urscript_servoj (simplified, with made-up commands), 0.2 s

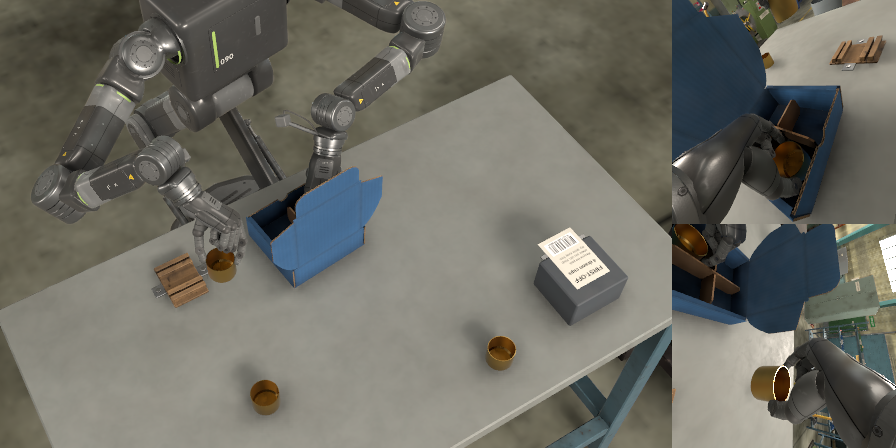R joints 48 62 -15 115 65 -84 -24, 489 -371 193, 36 -37 -86, 71 71 0, 33, tips 14 13 124, 15 76 125, 6 45 63, -10 43 56, -22 42 51. L joints 86 18 -91 103 62 -56 48, 427 -100 47, -9 -10 -99, -69 72 -1, 38, tips 15 -10 125, 15 -83 126, 7 -44 73, -10 -40 65, -22 -40 56. Torso joints 289. Base. Camera 1360 -830 1634, -44 38 -81, 66 75 -1
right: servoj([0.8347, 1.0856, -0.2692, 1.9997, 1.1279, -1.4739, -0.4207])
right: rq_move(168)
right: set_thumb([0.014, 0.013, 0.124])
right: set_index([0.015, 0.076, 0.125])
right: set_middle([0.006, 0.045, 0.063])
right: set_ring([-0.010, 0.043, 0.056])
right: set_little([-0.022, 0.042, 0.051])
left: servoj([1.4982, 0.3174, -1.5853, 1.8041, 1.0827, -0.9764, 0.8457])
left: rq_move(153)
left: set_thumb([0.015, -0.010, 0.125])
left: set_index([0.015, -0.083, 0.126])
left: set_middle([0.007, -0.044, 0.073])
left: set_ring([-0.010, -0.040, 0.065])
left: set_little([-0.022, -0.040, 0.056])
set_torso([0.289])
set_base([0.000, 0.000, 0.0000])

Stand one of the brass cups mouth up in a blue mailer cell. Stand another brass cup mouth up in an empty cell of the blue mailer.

right: rq_move(208)
right: set_thumb([0.014, 0.028, 0.122])
right: set_index([0.016, 0.061, 0.122])
right: set_middle([0.006, 0.044, 0.063])
right: set_little([-0.021, 0.041, 0.052])
left: servoj([1.5102, 0.3188, -1.5757, 1.8069, 1.0990, -0.9863, 0.8416])
left: set_thumb([0.015, -0.009, 0.125])
left: set_ring([-0.010, -0.040, 0.066])
left: set_little([-0.022, -0.040, 0.058])
set_base([0.000, 0.000, -0.0002])
